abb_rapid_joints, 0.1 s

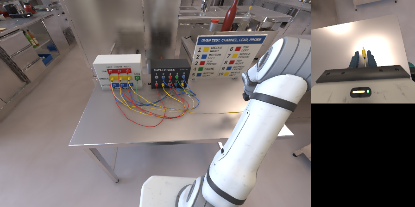R joints 30 30 99 -40 42 87, 536 -383 59, 1 -50 -87, -100 -2 -1, 24. Torso joints 438. Base. Head 3 46. Camera 5 154 591, 70 4 -72, 5 -100 0
MoveAbsJ [29.8,30.0,98.8,-40.0,41.7,87.5], vmax, fine, tool0;
g_MoveTo 24.5;
Set_torso [437.8];
Set_base [0.0,0.0,0.0];
Set_head [3.1,45.7];

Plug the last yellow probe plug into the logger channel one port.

MoveAbsJ [29.8,30.5,98.7,-40.5,41.8,88.6], vmax, fine, tool0;
Set_base [0.1,0.0,0.0];
